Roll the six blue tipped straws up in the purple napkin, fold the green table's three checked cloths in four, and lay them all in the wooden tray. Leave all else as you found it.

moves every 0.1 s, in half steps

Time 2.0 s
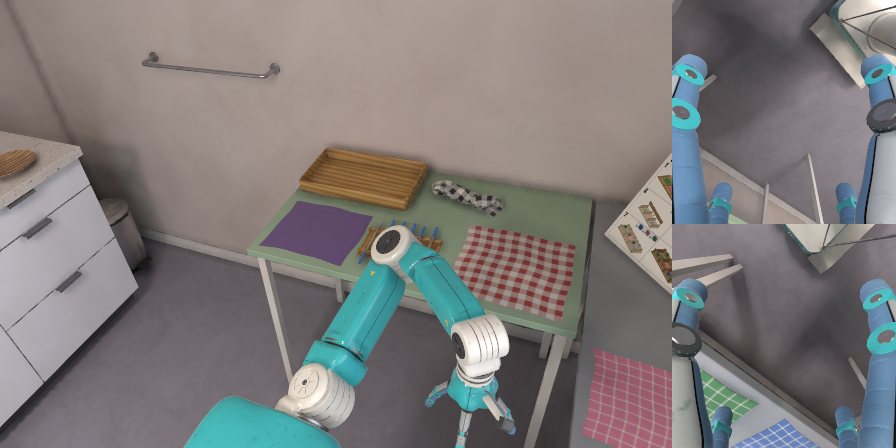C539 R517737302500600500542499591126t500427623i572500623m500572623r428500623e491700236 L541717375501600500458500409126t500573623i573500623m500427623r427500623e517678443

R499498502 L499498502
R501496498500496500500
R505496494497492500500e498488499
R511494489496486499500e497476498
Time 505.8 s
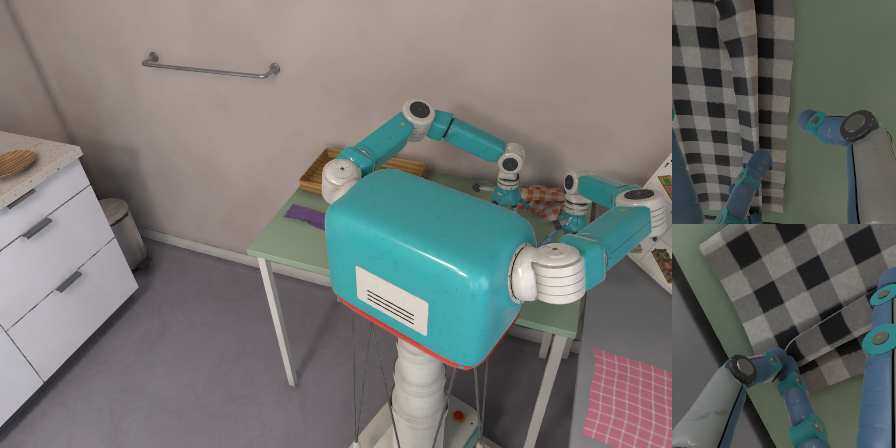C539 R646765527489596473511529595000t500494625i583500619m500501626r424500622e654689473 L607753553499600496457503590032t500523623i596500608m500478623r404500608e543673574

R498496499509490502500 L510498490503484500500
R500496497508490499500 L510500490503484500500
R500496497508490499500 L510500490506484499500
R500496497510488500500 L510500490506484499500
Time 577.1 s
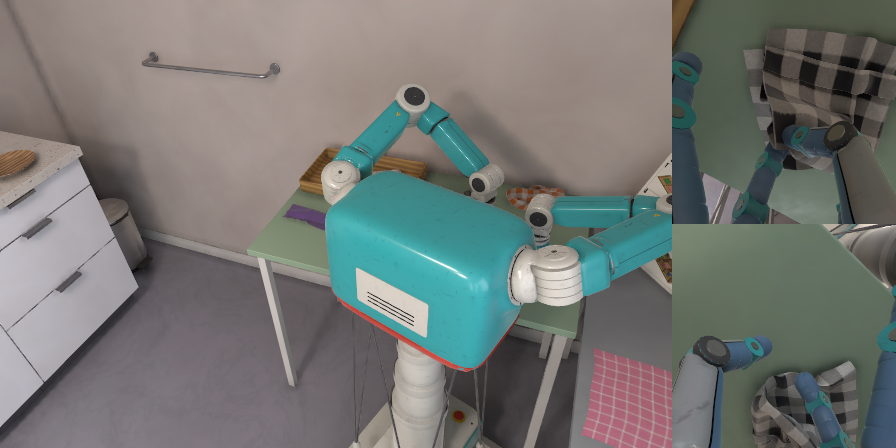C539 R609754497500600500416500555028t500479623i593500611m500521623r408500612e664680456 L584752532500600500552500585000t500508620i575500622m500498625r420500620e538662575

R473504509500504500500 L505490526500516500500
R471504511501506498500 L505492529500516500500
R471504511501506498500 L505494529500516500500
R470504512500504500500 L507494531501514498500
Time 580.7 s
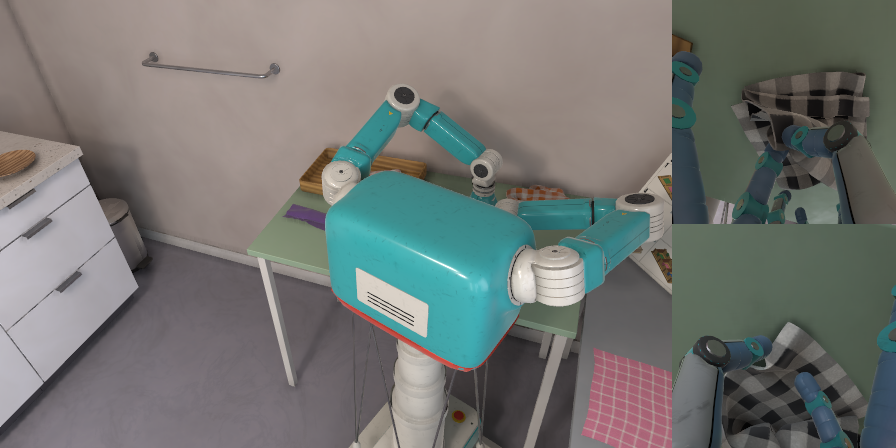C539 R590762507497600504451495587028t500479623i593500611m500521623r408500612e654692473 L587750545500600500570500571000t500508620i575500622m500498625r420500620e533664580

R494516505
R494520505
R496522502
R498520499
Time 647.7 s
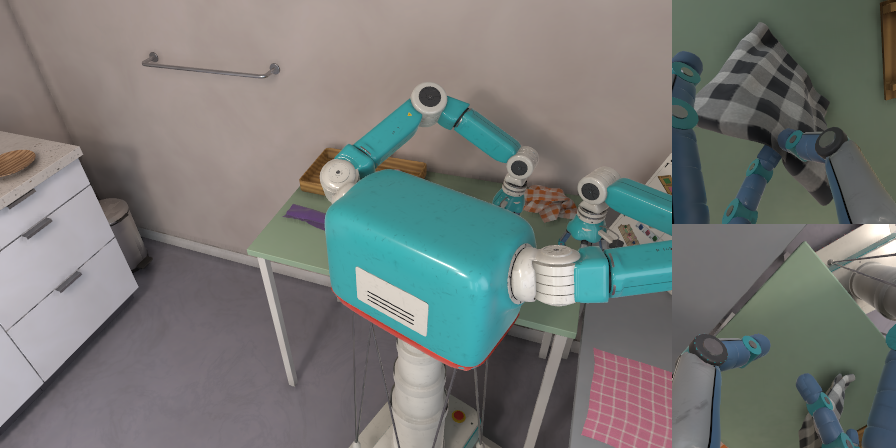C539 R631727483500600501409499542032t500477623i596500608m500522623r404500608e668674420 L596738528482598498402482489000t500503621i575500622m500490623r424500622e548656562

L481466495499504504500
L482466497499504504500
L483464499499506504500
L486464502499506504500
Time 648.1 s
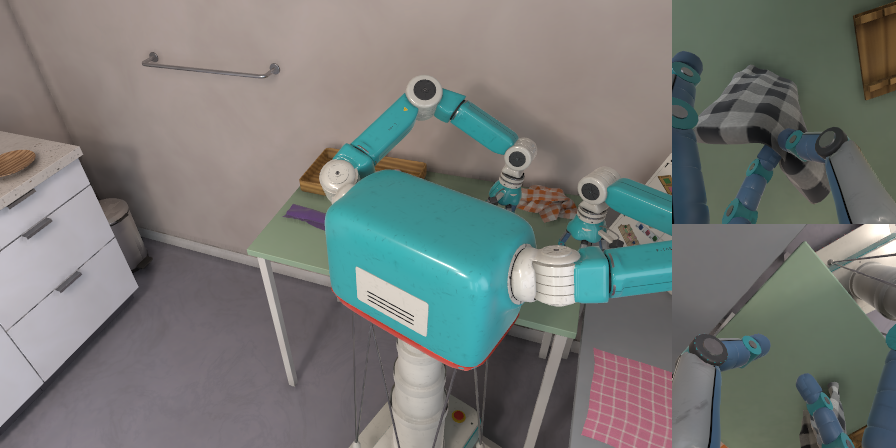C539 R631727483500600501409499542032t500477623i596500608m500522623r404500608e668674420 L592731528479598499402479493000t500503621i575500622m500490623r424500622e545651562

L488462503499506504500
L489462504499506504500
L491462505499506504500
L491462505500506503500
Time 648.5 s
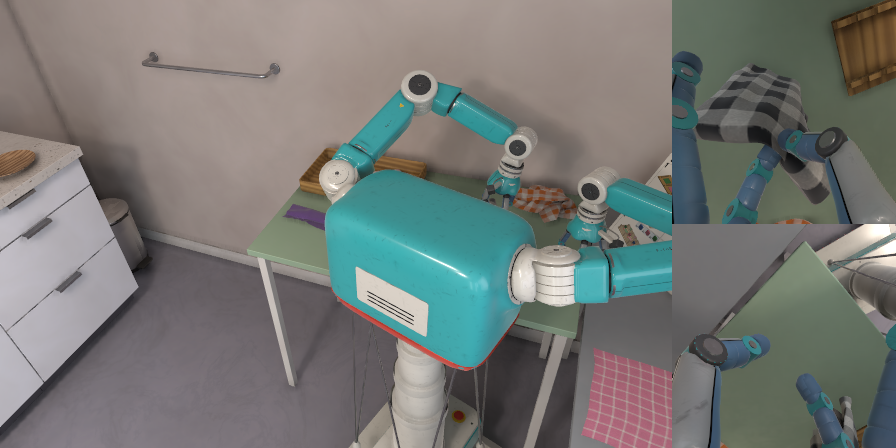C539 R631727483500600501409499542032t500477623i596500608m500522623r404500608e668674420 L590724529476597499403476497000t500503621i575500622m500490623r424500622e543648563

L492466507500506503500
L494472505500504503500e494484495
L496478502500504503500
L497484500
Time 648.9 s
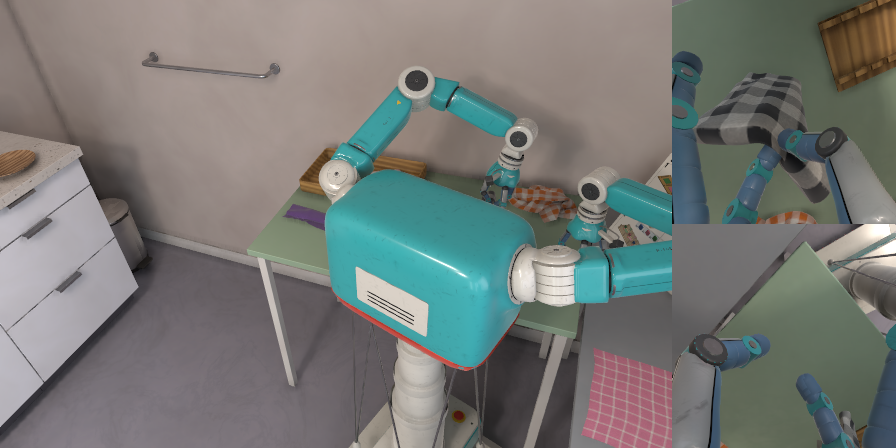C539 R631727483500600501409499542032t500477623i596500608m500522623r404500608e668674420 L589717530474597500403474500000t500503621i575500622m500490623r424500622e541644562

L497492500m500542456
L497496500
hold
hold
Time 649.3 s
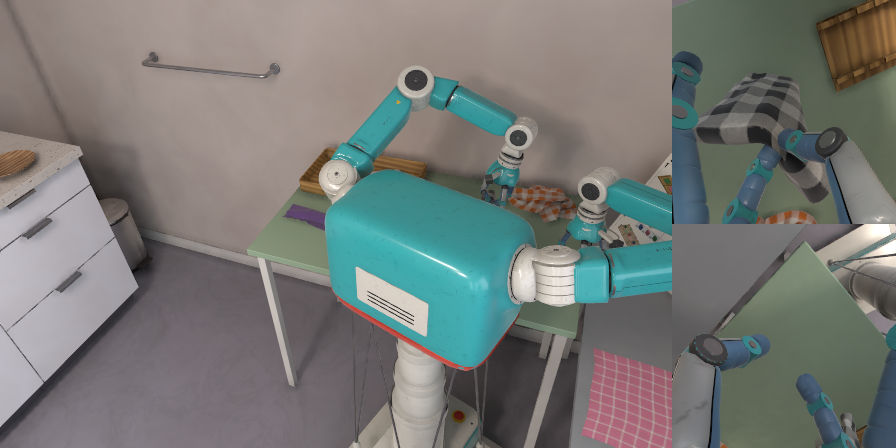C539 R631727483500600501409499542032t500477623i596500608m500522623r404500608e668674420 L589717531474597500403474500000t500503621i575500622m500490623r424500622e541644563

hold
hold
hold
hold
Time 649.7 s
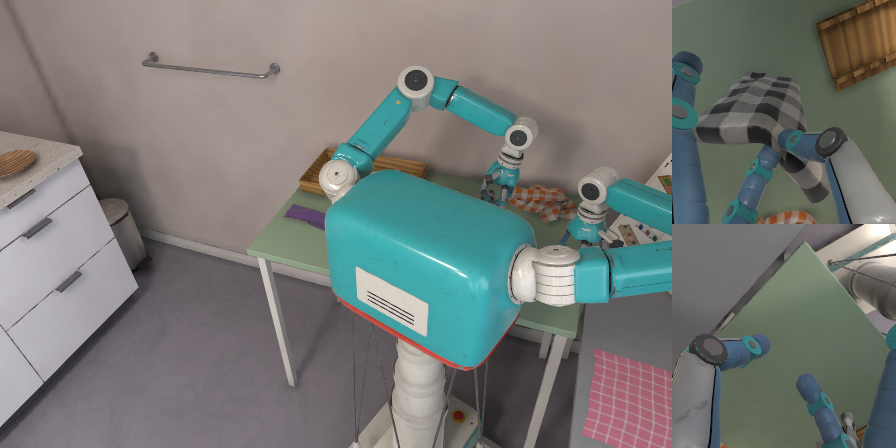C539 R631727483500600501409499542032t500477623i596500608m500522623r404500608e668674420 L589717531474597500403474500000t500503621i575500622m500490623r424500622e541644563

hold
hold
hold
hold
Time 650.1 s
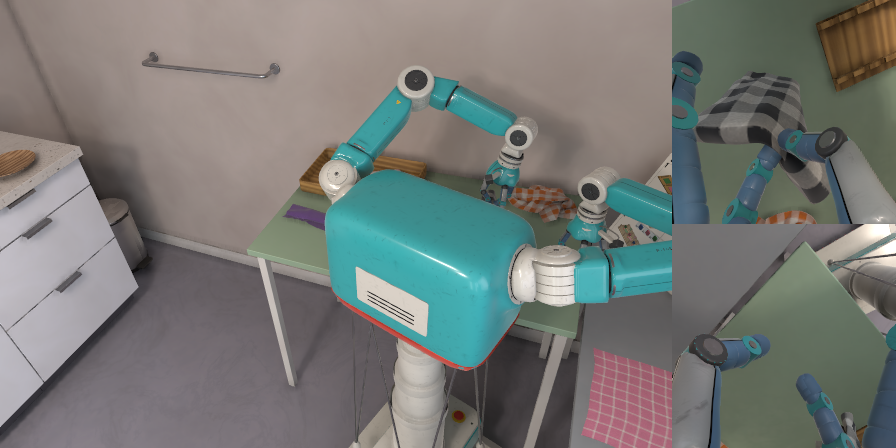C539 R631727483500600501409499542032t500477623i596500608m500522623r404500608e668674420 L589717531474597500403474500000t500503621i575500622m500490623r424500622e541644563

hold
hold
hold
hold
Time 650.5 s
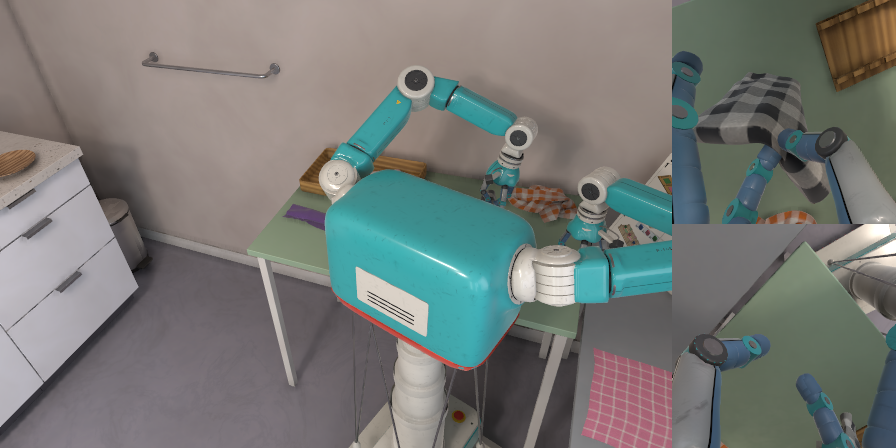C539 R631727483500600501409499542032t500477623i596500608m500522623r404500608e668674420 L589717531474597500403474500000t500503621i575500622m500490623r424500622e541644563

hold
hold
hold
hold
hold
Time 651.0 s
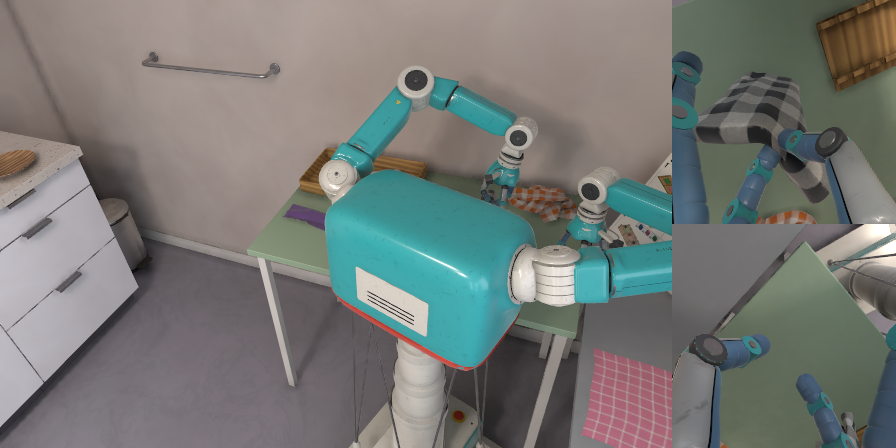C539 R631727483500600501409499542032t500477623i596500608m500522623r404500608e668674420 L589717531474597500403474500000t500503621i575500622m500490623r424500622e541644563

hold
hold
hold
L494496508
L487496520502502501500
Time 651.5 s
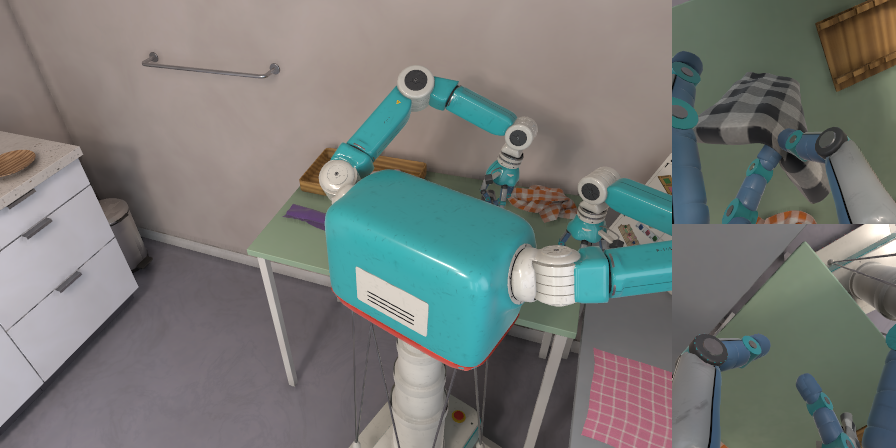C539 R631727483500600501409499542032t500477623i596500608m500522623r404500608e668674420 L588717531474597500403474500000t500503621i575500622m500490623r424500622e540644563

L479494534500504503500
L473494545500504503500
L468494554500504503500
L466492557499506504500e462496529
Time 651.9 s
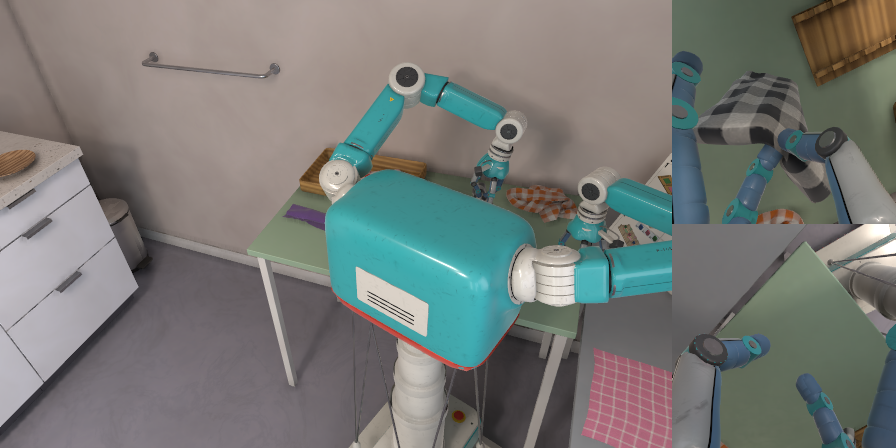C539 R631727483500600501409499542032t500477623i596500608m500522623r404500608e668674420 L583716541472596501404472503000t500503621i575500622m500491623r424500622e534644569

L465492559499506504500
L466492560500506503500
L466494560502506504500
L465492559502506504500
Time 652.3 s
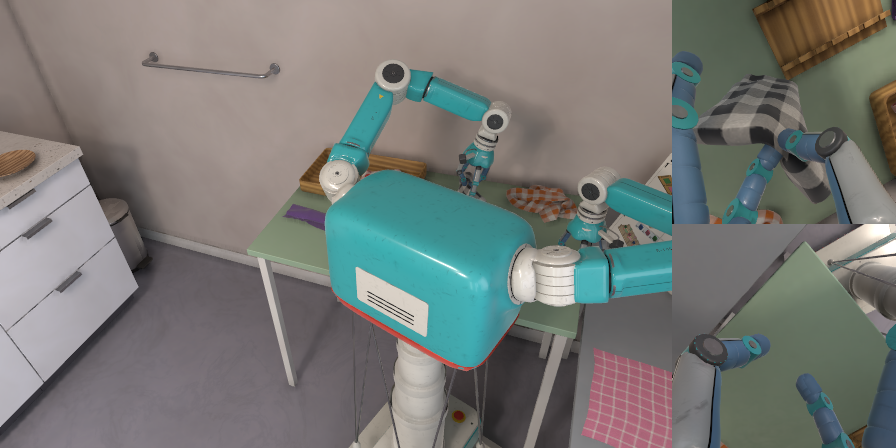C539 R631727483500600501409499542032t500477623i596500608m500522623r404500608e668674420 L576715555470595503405470507000t500503621i575500622m500491623r424500622e526644576

L465492559500506503500e461498521
L466492560500504503500
L466492560502504504500
L465492559501506506500
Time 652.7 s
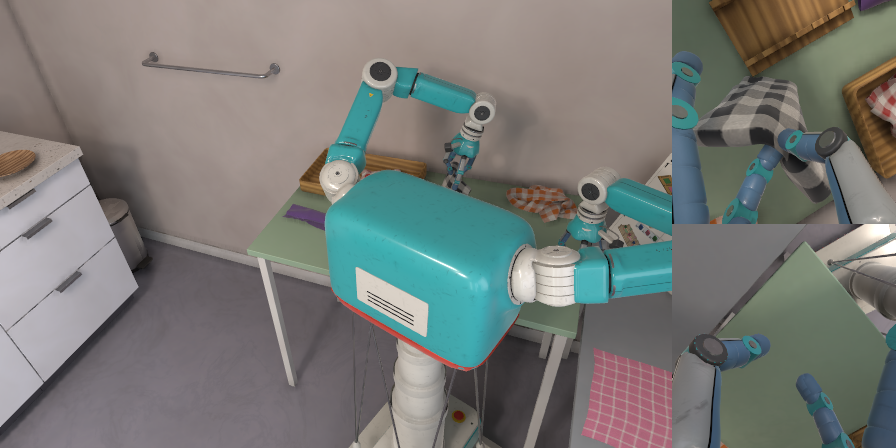C539 R631727483500600501409499542032t500477623i596500608m500522623r404500608e668674420 L569714568468595504406467510000t500503621i575500622m500491623r424500622e517644581

L465492559499506504500
L467494558500506503500
L465494559500506503500e467502513
L463492557500506503500e467498510
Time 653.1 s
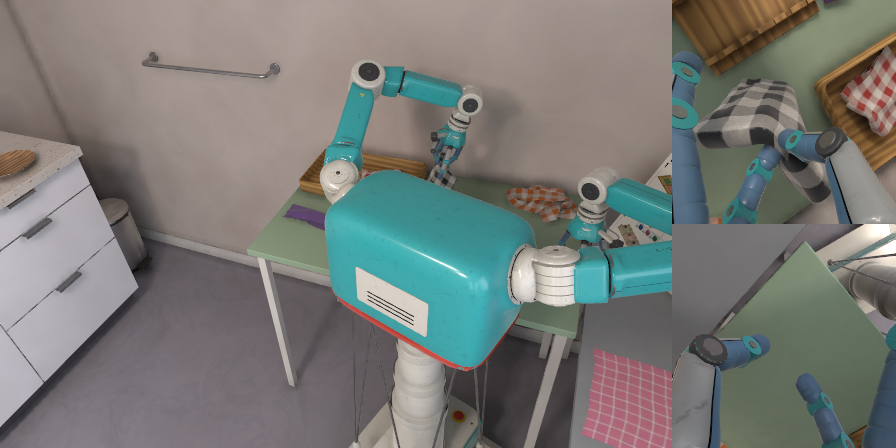C539 R631727483500600501409499542032t500477623i596500608m500522623r404500608e668674420 L562713580465594505407465514000t500503621i575500622m500491623r424500622e510646584

L463492557502506504500e467502510
L460494555502504504500e467506510
L460496555502504504500e465504509
L458496554500506503500
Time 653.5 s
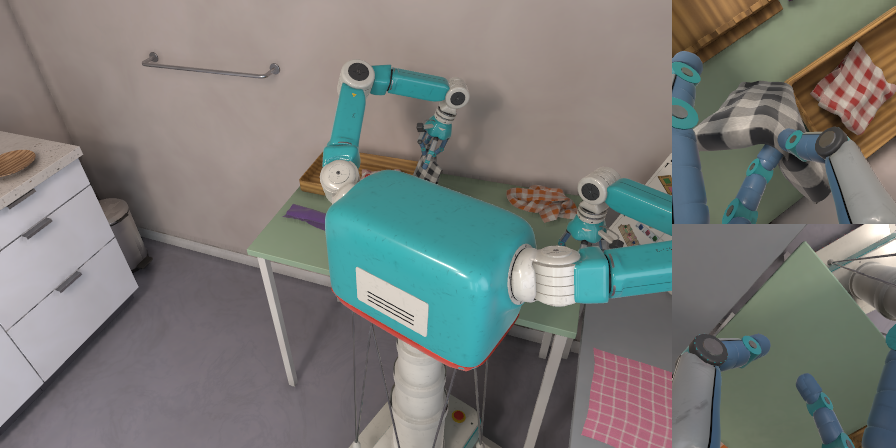C539 R631727483499600501409499542032t500477623i596500608m500522623r404500608e668674420 L553712595463593507409462518000t500503621i575500622m500491623r424500622e502646587

L455496551500506503500
L454496550503504502500
L454496550503504502500
L454498550502506504500
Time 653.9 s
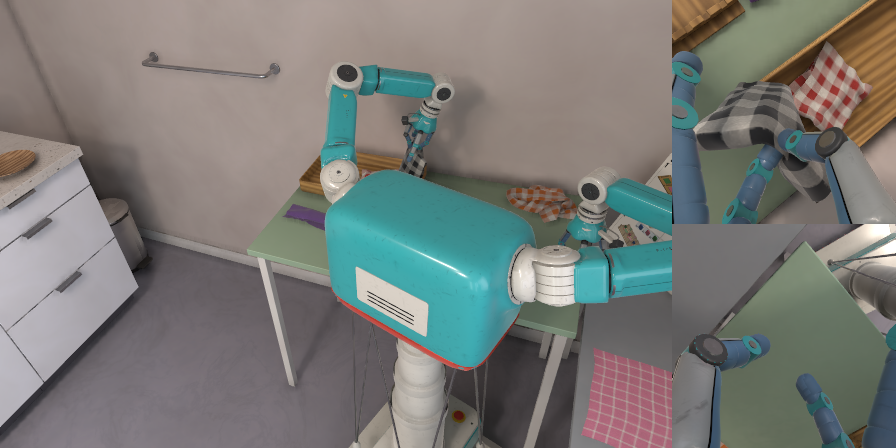C539 R631727483500600501409499542032t500477623i596500608m500522623r404500608e668674420 L543712607461592509411460521000t500503621i575500622m500491623r424500622e494648589

L452498549502506504500e469502501
L452498549503504502500e469500501
L455496549503504502500e470504502
L454498550500506503500e472510504
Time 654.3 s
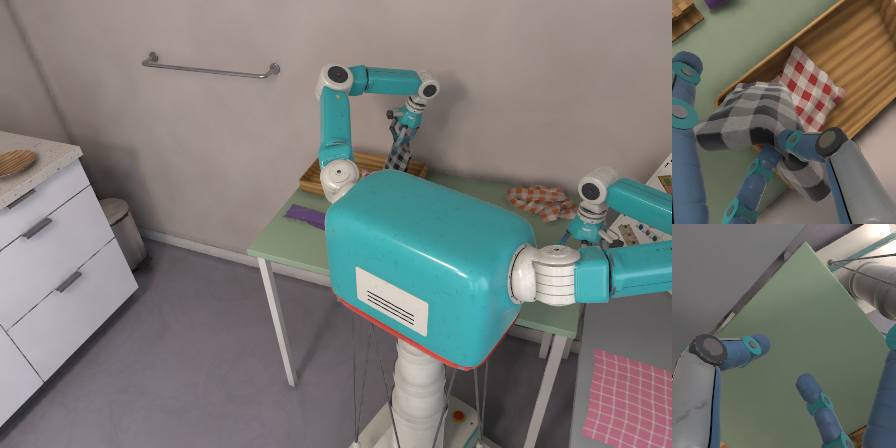C539 R631727483500600501409499542032t500477623i596500608m500522623r404500608e668674420 L533712618460591512412458523000t500503621i575500622m500491623r424500622e487649590

L451498550500506503500e473508502
L452496549503506502500
L454496550503504502500
L452498549503504502500
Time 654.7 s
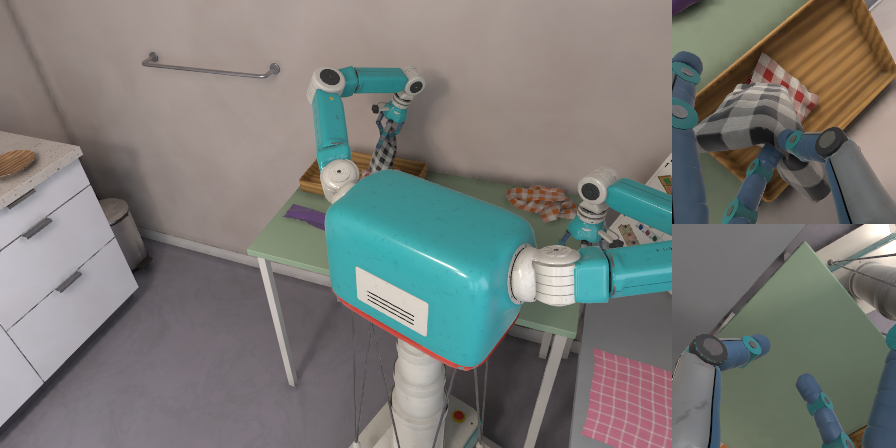C539 R631727483500600501409499542032t500477623i596500608m500522623r404500608e668674420 L523712630458590514414456526000t500503621i575500622m500490623r424500622e481651590

L452500549502506504500
L450500548
L450500545502504501500
L447502542503504502500e480504497
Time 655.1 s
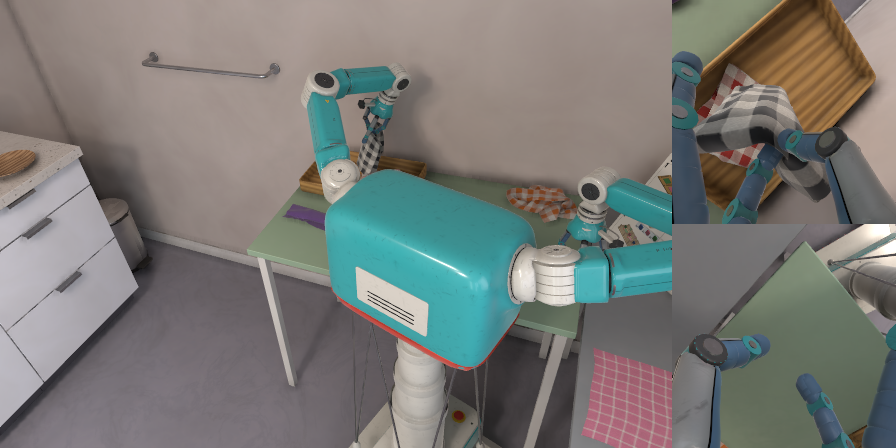C539 R631727483500600501409499542032t500477623i596500608m500522623r404500608e668674420 L512713641457589516416454529000t500503621i575500622m500490623r424500622e477653591

L444504540503504502500
L443504537502504501500
L442508536500504503500
L440508535500504503500
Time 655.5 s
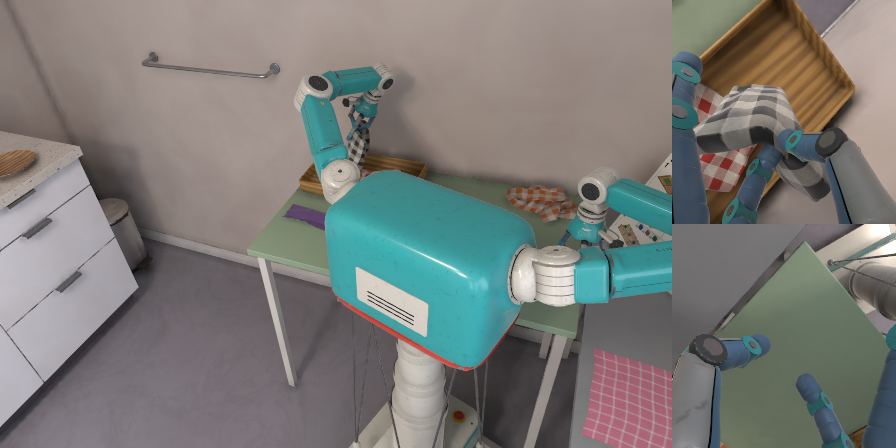C539 R631727483500600501409499542032t500477623i596500608m500522623r404500608e668674420 L502714649456588519417453531000t500503621i575500622m500490623r424500622e472655590

L441510533503504502500
L441510530
L445508528502502501500
L451506528502504501500e492504501
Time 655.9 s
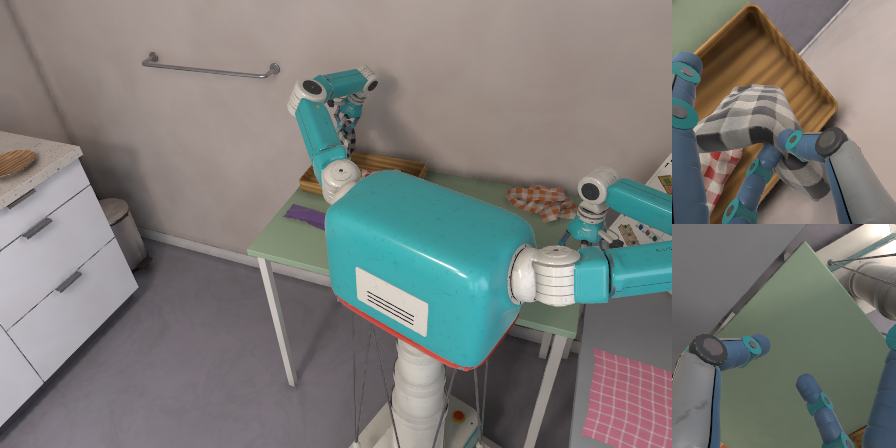C539 R631727483500600501409499542032t500477623i596500608m500522623r404500608e668674420 L488717657455587520419451532000t500503621i575500622m500490623r424500622e467658590

L461506521
L475502513
L485500506
hold
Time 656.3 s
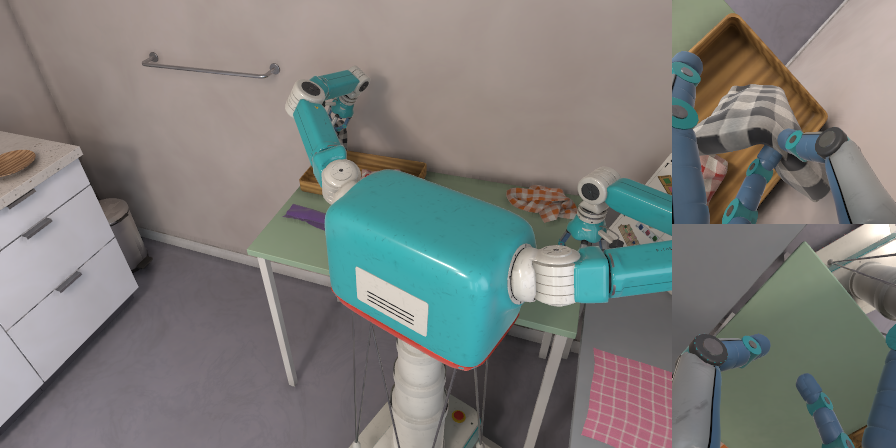C539 R631727483500600501409499542032t500477623i596500608m500522623r404500608e668674420 L481718661455587521420450533000t500503621i575500622m500490623r424500622e466658590

hold
hold
hold
hold
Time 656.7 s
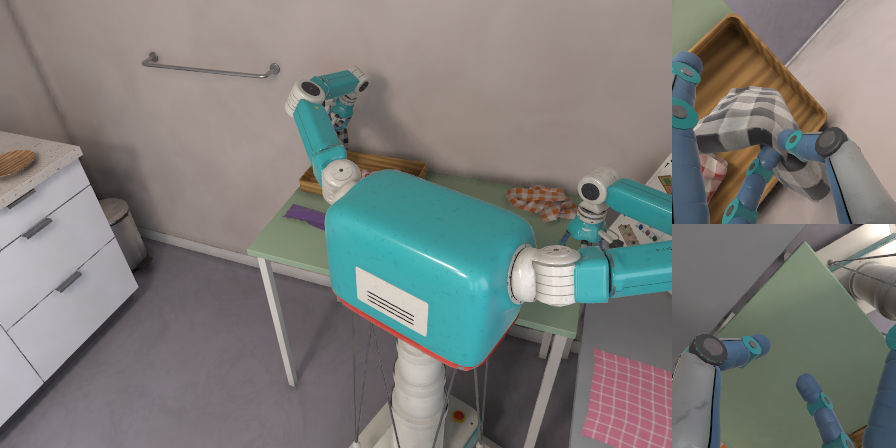C539 R631727483500600501409499542032t500477623i596500608m500522623r404500608e668674420 L481718661455587521420450533000t500503621i575500622m500490623r424500622e466658590

L500496497499500502500
hold
hold
L498498499
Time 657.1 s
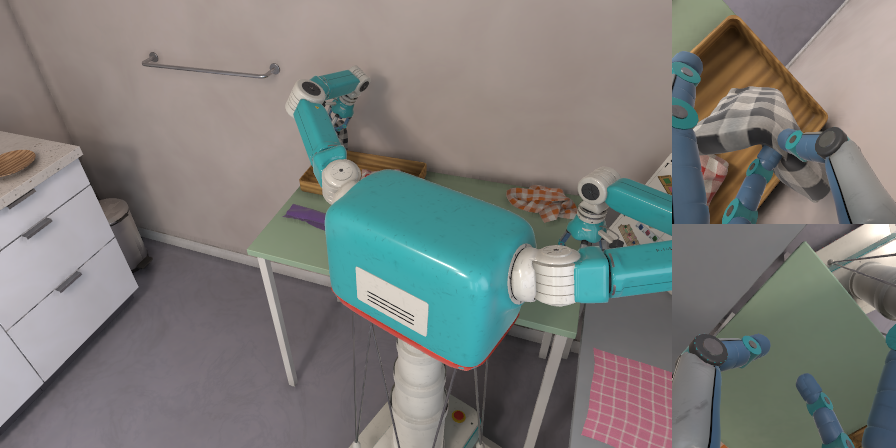C539 R631727483500600501409499542032t500477623i596500608m500522623r404500608e668674420 L482718661455587521420450533000t500503621i575500622m500490623r424500622e466658590

hold
hold
hold
hold
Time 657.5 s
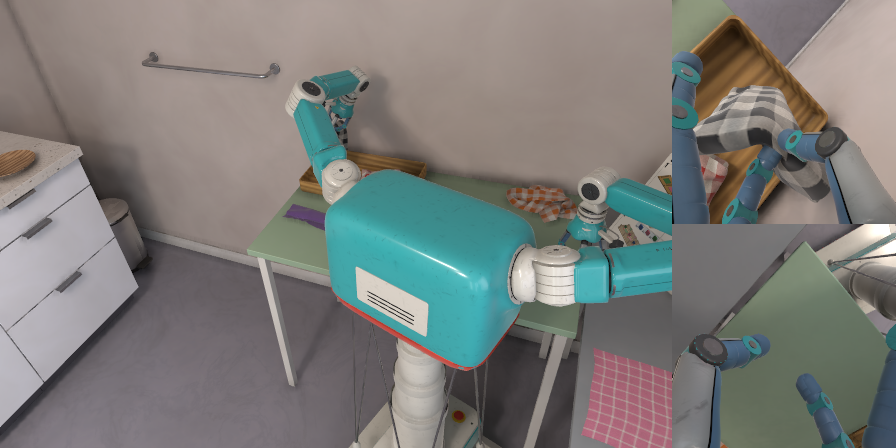C539 R631727483500600501409499542032t500477623i596500608m500522623r404500608e668674420 L481718661455587521420450533000t500503621i575500622m500490623r424500622e466659590

hold
hold
hold
hold
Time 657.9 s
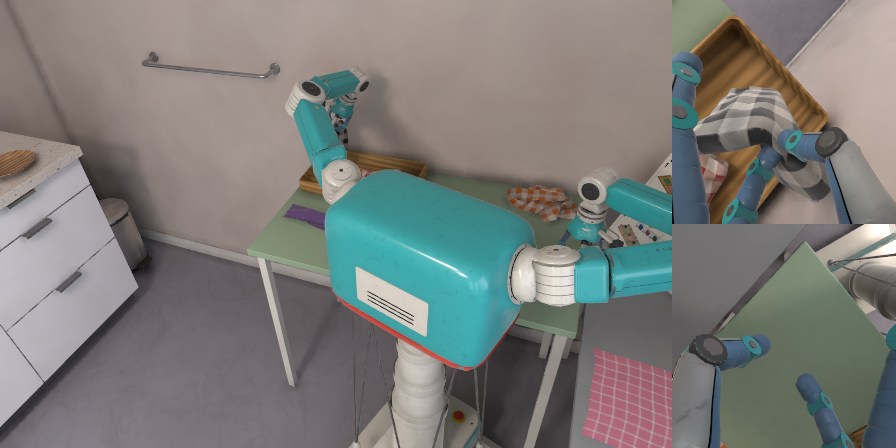C539 R631727483500600501409499542032t500477623i596500608m500522623r404500608e668674420 L481718661455587521420450533000t500503621i575500622m500490623r424500622e466659590

hold
hold
hold
hold
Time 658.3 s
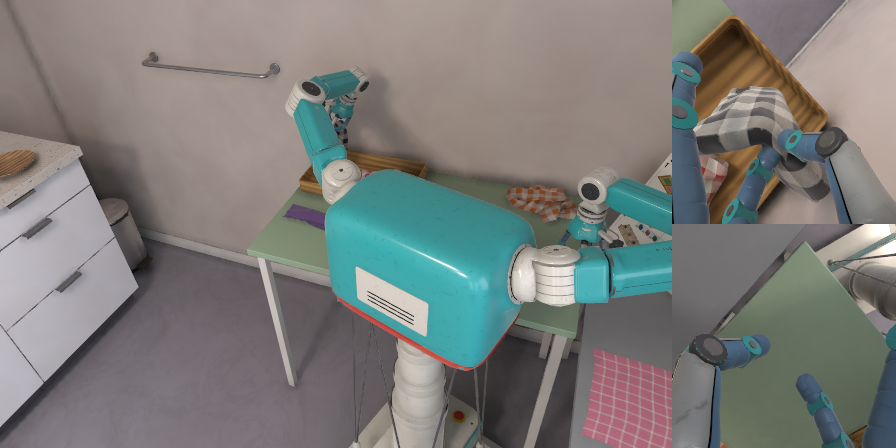C539 R631727483500600501409499542032t500477623i596500608m500522623r404500608e668674420 L481718661455587521420450533000t500503621i575500622m500490623r424500622e466659590

hold
hold
hold
hold
L498502499
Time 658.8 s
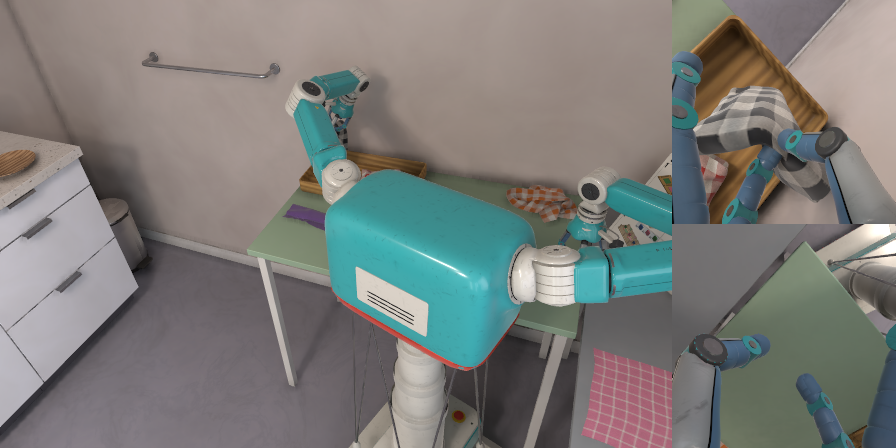C539 R631727483500600501409499542032t500477623i596500608m500522623r404500608e668674420 L481718661455587521420450533000t500503621i575500622m500490623r424500622e466659590

L496506499
L494508498
L494508498
L494508498
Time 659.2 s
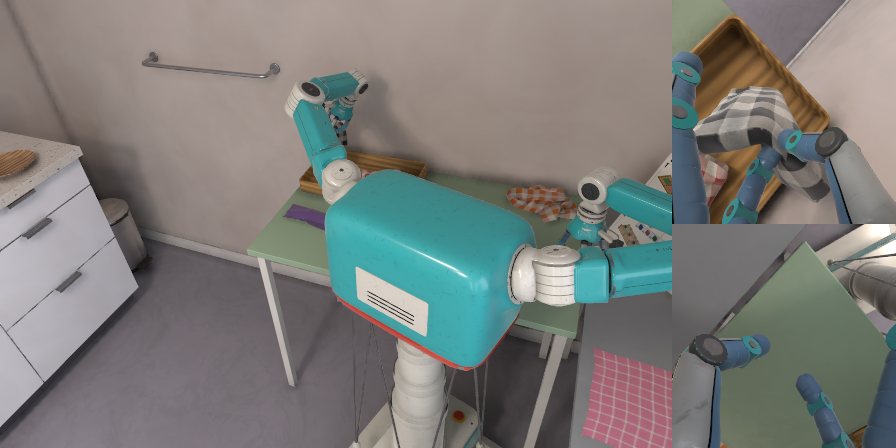C539 R631727483500600501409499542032t500477623i596500608m500522623r404500608e668674420 L481720661455587521420450533000t500503621i575500622m500490623r424500622e466659590

L493508499
L493506499
L494506498
L494508498
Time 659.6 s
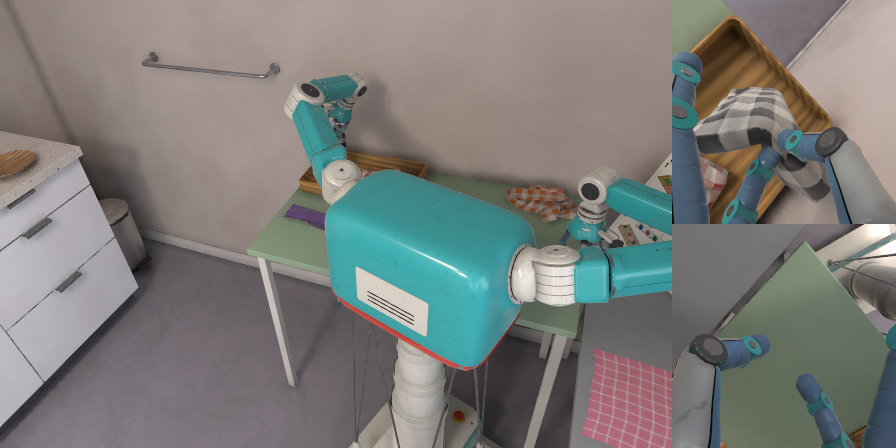C539 R631727483500600501409499542032t500477623i596500608m500522623r404500608e668674420 L480722661455587521420450533000t500503621i575500622m500490623r424500622e465660590

L494508498
L496506499
L496506499
L494508498
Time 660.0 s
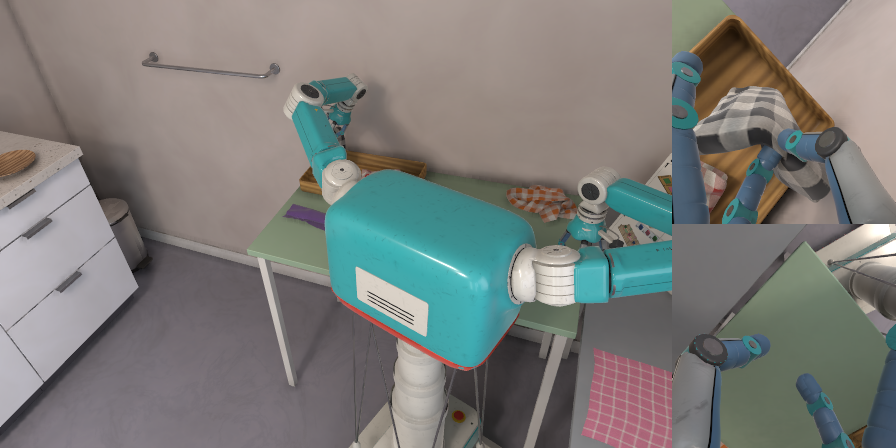C539 R631727483500600501409499542032t500477623i596500608m500522623r404500608e668674420 L479725661455587521420450533000t500503621i575500622m500490623r424500622e465661590

L494508498
L496508499
L496508499
L497508498
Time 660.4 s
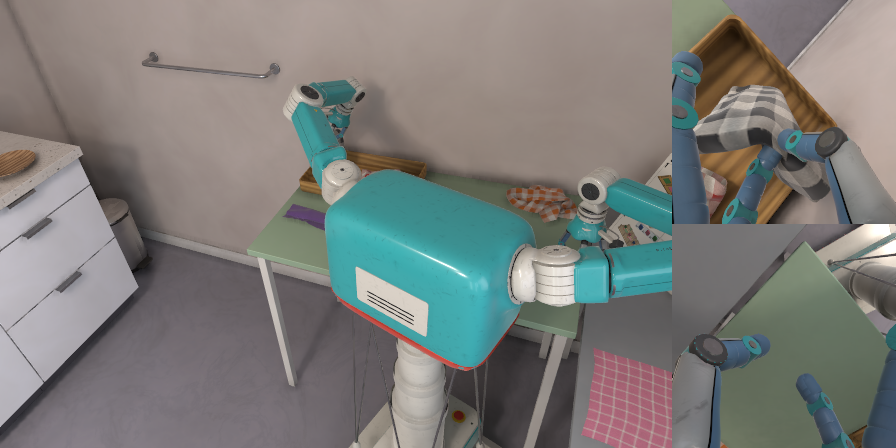C539 R631727483500600501409499542032t500477623i596500608m500522623r404500608e668674420 L478727661455587521420450533000t500503621i575500622m500490623r424500622e464662591

L497508498
L496508499
L496508499500502503500
L498508499
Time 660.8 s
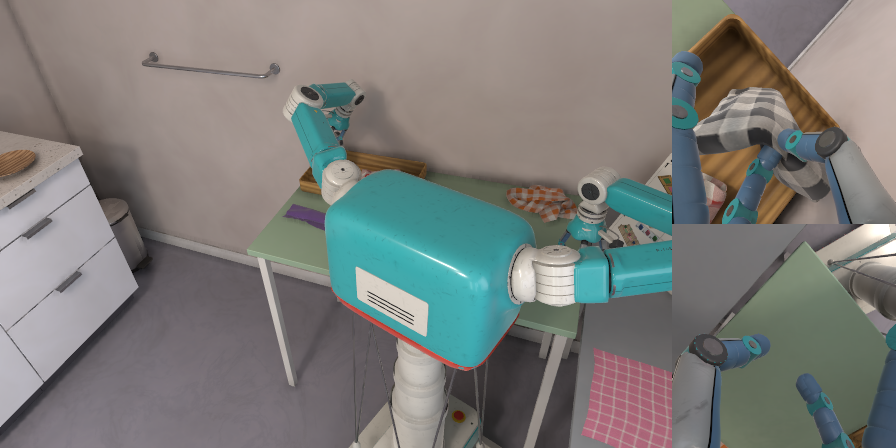C539 R631727483500600501409499542032t500477623i596500608m500522623r404500608e668674420 L477730661454586521421449534000t500503621i575500622m500490623r424500622e464662591

L501508498
L498508499
L498508499
L498508499
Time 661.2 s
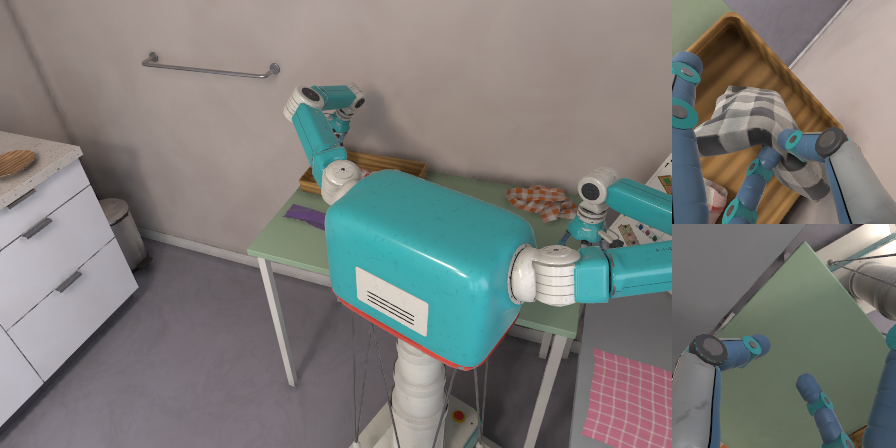C539 R631727483500600501409499542032t500477623i596500608m500522623r404500608e668674420 L477732661454586521421449534000t500503621i575500622m500490623r424500622e464663591

L500508497
L501508498
L501508498502500501500
L502508497
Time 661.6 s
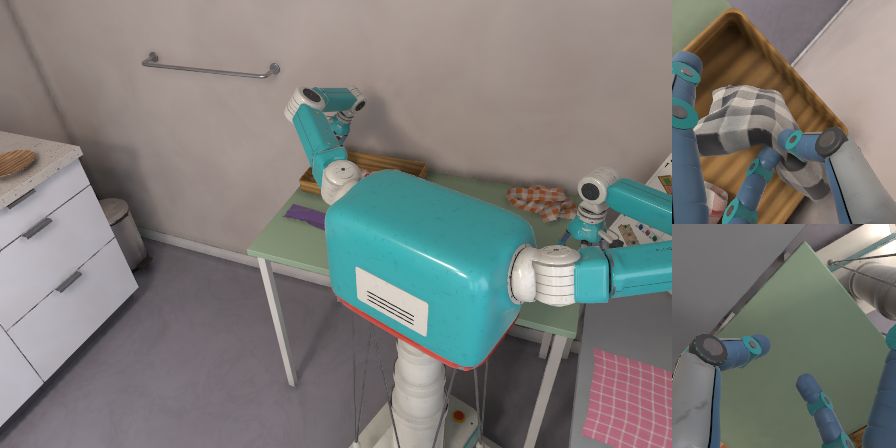C539 R631727483500600501409499542032t500477623i596500608m500522623r404500608e668674420 L477735661453586522421449533000t500503621i575500622m500490623r424500622e465664592

L502510497
L501508498
L502506497500500503500
L504506495
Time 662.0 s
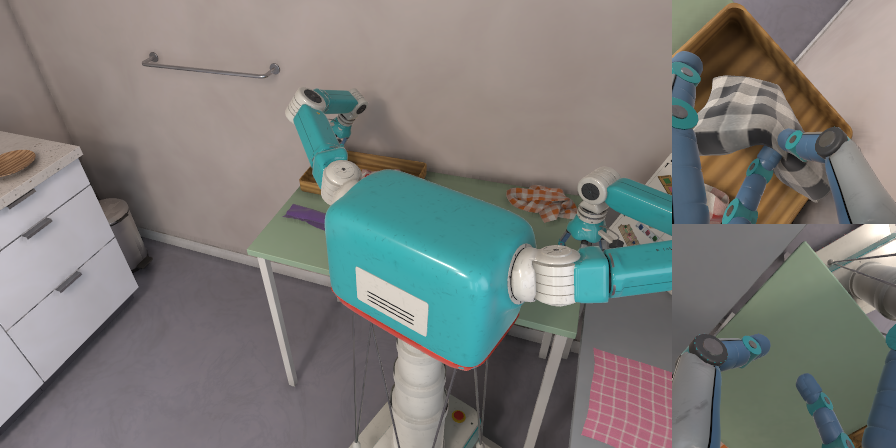C539 R631727483500600501409499542032t500477623i596500608m500522623r404500608e668674420 L478737661453586522421448533000t500503621i575500622m500490623r424500622e466665592

L504508495
L504508498
L504506498
L505506496
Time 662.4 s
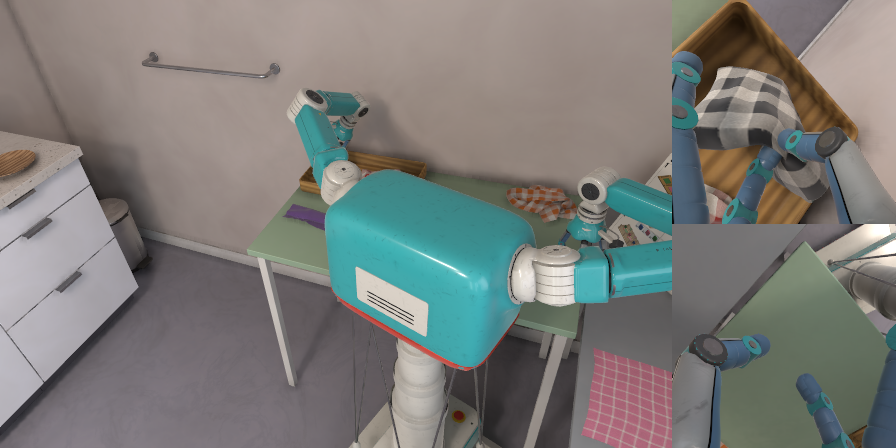C539 R631727483500600501409499542032t500477623i596500608m500522623r404500608e668674420 L479739660452585522422447533000t500503621i575500622m500490623r424500622e467666592

L505508496502500501500
L505508496e510498503
L505506496
L506506495
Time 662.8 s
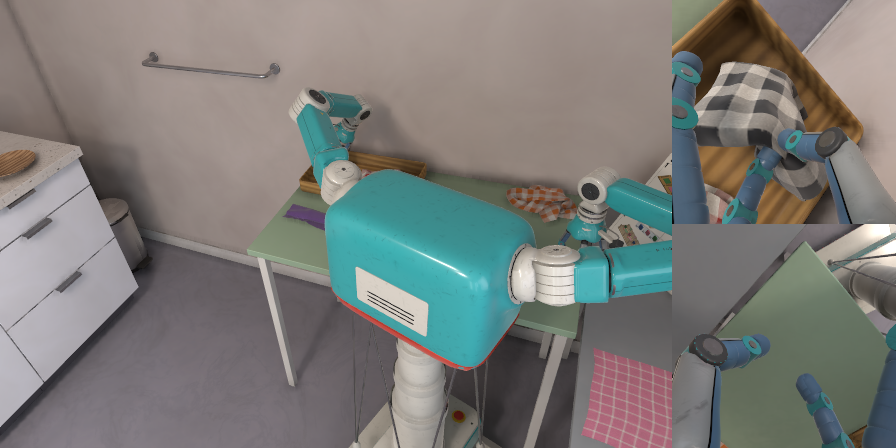C539 R631727483500600501409499542032t500477623i596500608m500522623r404500608e668674420 L480741660452585523422447533000t500503621i575500622m500490623r424500622e468666593

L504508495500500503500
L504506495
L504506495
L505506496
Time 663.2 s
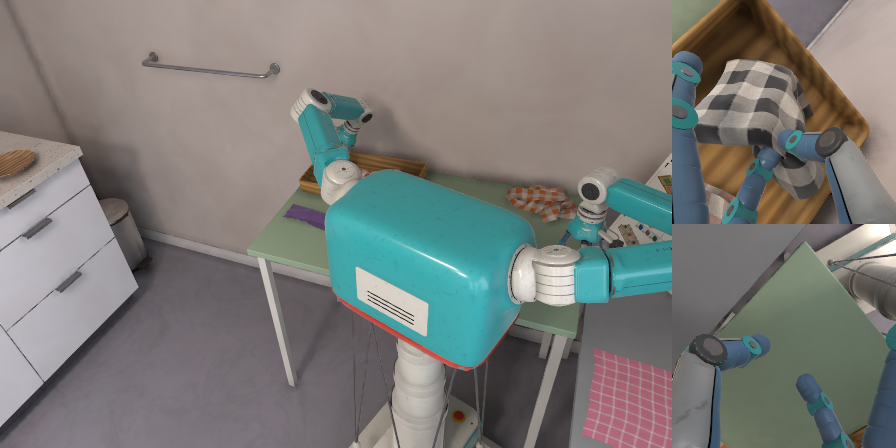C539 R631727483500600501409499542032t500477623i596500608m500522623r404500608e668674420 L482743659451584523423446533000t500503621i575500622m500490623r424500622e469667593

L505506496
L505506496502500501500
L506506495
L506506495
